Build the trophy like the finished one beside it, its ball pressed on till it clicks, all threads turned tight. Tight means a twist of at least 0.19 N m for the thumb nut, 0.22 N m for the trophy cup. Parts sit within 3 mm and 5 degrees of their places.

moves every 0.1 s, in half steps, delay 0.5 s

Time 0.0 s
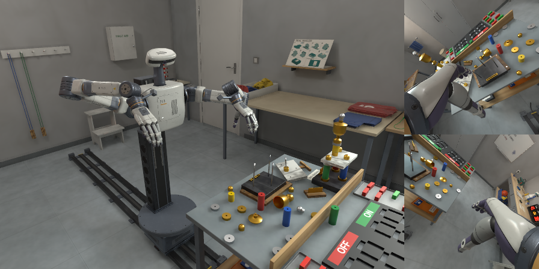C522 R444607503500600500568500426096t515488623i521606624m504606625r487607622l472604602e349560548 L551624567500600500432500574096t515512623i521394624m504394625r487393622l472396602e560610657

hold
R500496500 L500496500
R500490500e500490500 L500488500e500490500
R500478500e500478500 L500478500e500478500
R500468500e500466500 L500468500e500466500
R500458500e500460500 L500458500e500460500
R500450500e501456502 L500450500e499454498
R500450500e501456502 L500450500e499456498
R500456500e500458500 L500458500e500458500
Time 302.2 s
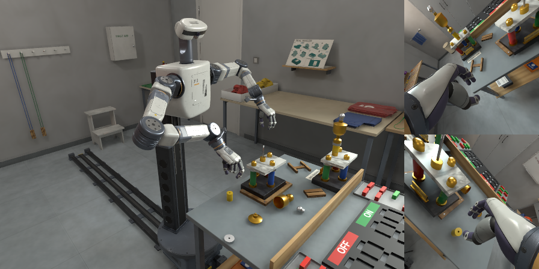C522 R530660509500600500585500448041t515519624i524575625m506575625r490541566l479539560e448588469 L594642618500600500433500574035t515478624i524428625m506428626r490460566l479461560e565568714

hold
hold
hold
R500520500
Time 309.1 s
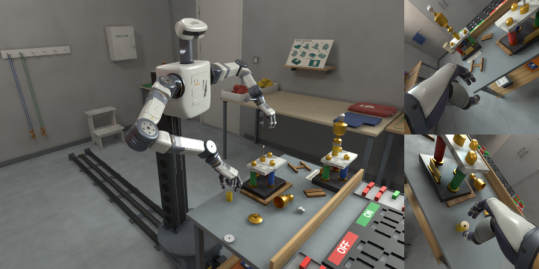C522 R528674507500600500596500472041t515519624i523575625m507575625r490540566l479539559e443589470 L594642618500600500433500574035t515478624i524428625m506428626r490460566l479461560e565568714

Rt500505500i500495500m500495500
Rt500504500i500495500m500495500
Rt500504500i500495500
Rt500502500i500495500m500495500
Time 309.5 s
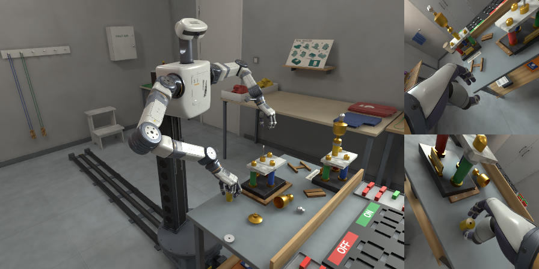C522 R528683507500600499596499472036t515521624i523572625m507573625r490540566l479539559e445593471 L594642618500600500433500574035t515478624i524428625m506428626r490460566l479461560e565568714

Rt500504499i500498499m499499499
Rt501512497i499496498m499496498r500500498l500500498
Rt502520494i499493497m499493497r500500497
Rt502520494i499491498m500492497l501500497
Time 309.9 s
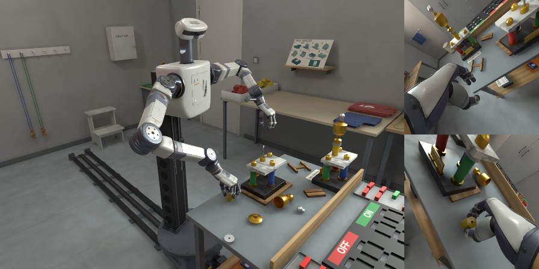C522 R528684507500600499596499472026t515526625i523567625m507567625r490540566l479539559e446594471 L594642618500600500433500574035t515478624i524428625m506428626r490460566l479461560e565568714

R500486500i499490497m500491497r500500497
R500462500t501515496i499491498m500493498r500500497l501501498
R503430501t500512497i499492498m500494498l500500498
R506402503r500500497l500500498
R512384509500498500500l500500498
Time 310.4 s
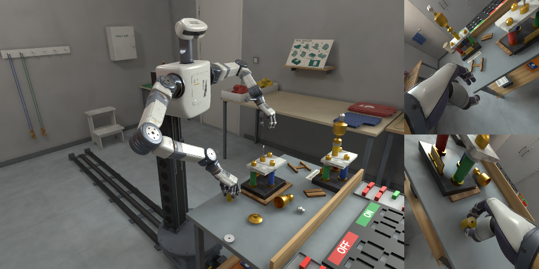C522 R528684507500600499596499472023t515528624i523566625m506565625r490540565l479539558e446594471 L594642618500600500433500574035t515478624i524428625m506428626r490460566l479461560e565568714

R520376514t501514496r500500497l500501498e502448487
R532378521501498502500t502516495i498491497m500493497l500501498
R545382527501496502500t502518494m500492497r499501498l500501498
R560394537t502519494i498490497
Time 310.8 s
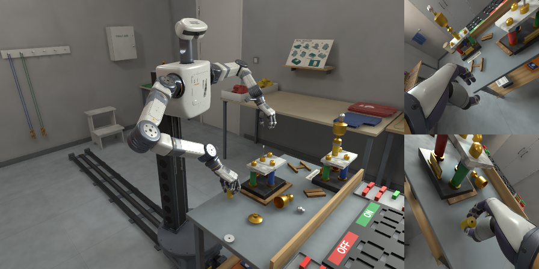C522 R528676507501600499596499472022t515529624i524566625m506565625r491540561l479540555e444590470 L594642618500600500433500574035t515478624i524428625m506428626r490460566l479461560e565568714

R577408546500494500500l500501499e597476493
R591424554500494500500t501512497i499493498m499495498r500501499e620476500
R598438559500494500500l500501499e630482513
R599452561500494500500r500502499e626484523
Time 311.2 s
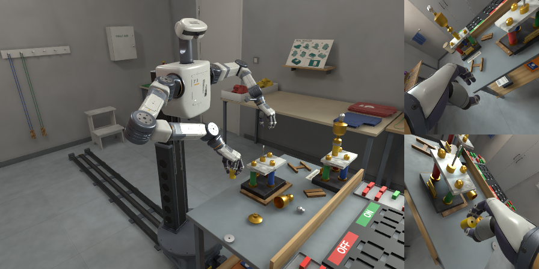C522 R532651510501600499596499473022t515528624i524565625m506565625r491540558l479540553e444580468 L594642618500600500433500574035t515478624i524428625m506428626r490460566l479461560e565568714

R597460560500492500500e616484530
R581472548e590488529
R557488534501496497500
R532500519
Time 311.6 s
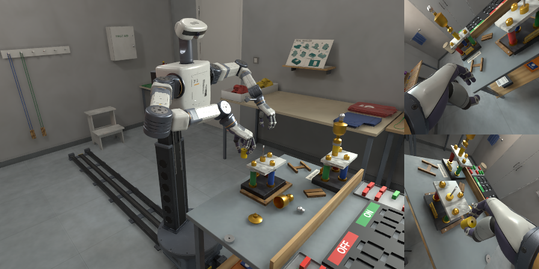C522 R547630519500600499597500477021t515529624i523565625m506565625r490541557l478541551e463575467 L594642618500600500433500574035t515478624i524428625m506428626r490460566l479461560e565568714

hold
R502500499500500500500
hold
hold
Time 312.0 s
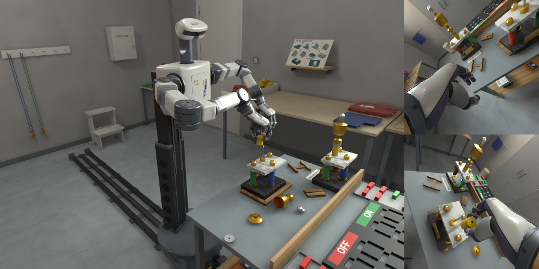C522 R565622530500600499598500481022t515528624i523565625m506565625r490543556l478542551e487572473 L594642618500600500433500574035t515478624i524428625m506428626r490460566l479461560e565568714

R498514501
R496530500499500498500
R496540498
R498540497
